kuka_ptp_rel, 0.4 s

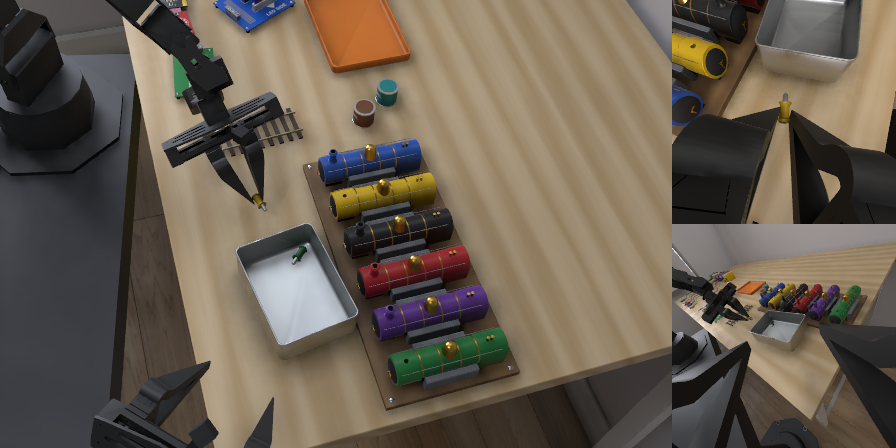R joints 56 -3 121 -15 -8 -162, 334 -54 167, 49 79 -36, 83 -55 -6, 66. L joints 25 -10 138 50 24 91, 355 259 43, 37 -52 -77, -91 -36 -19, 10. Camera 373 -317 836, 9 55 -83, 100 -8 5

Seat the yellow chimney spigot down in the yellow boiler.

L: PTP_REL {A1 3.35, A2 1.07, A3 -3.55, A4 -18.31, A5 -5.82, A6 -7.14}
L: GRIP(5.4)
